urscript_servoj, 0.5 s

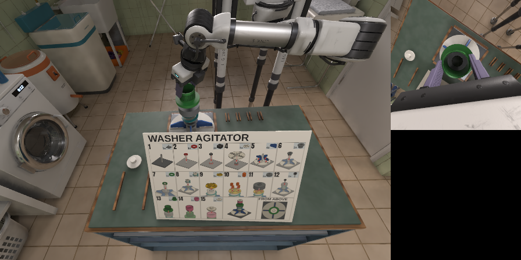R joints -21 107 77 114 56 79 39, 509 -326 245, -25 -24 -94, -71 70 0, 57. Torso joints 680. Base. Camera 996 -269 627, -62 -5 -78, 0 100 -7
servoj([-0.3591, 1.8628, 1.3375, 1.9955, 0.9849, 1.3768, 0.6749])
rq_move(124)
set_torso([0.680])
set_base([0.000, 0.000, 0.0000])

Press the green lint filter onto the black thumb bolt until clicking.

servoj([-0.3593, 1.8374, 1.3802, 2.0200, 1.0259, 1.3433, 0.6734])
rq_move(147)
